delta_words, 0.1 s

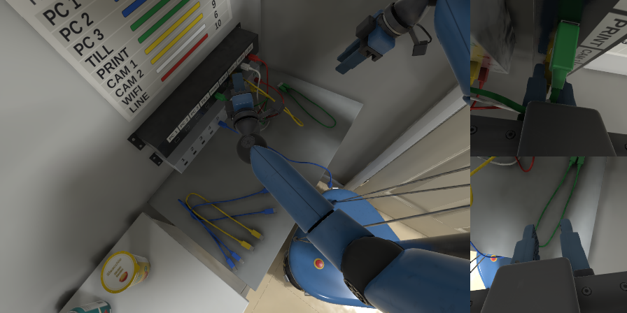R 238 448 475, -46 87 14, 29 0 96, 28. L -50 454 456, -14 0 99, 0 -100 0, 11. Base. Camera 1464, -11 90 43, 99 13 0

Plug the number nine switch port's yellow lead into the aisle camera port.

R right 1 near 1 L right 2 up 1 near 2 tipaway 0 open 14 B500500500
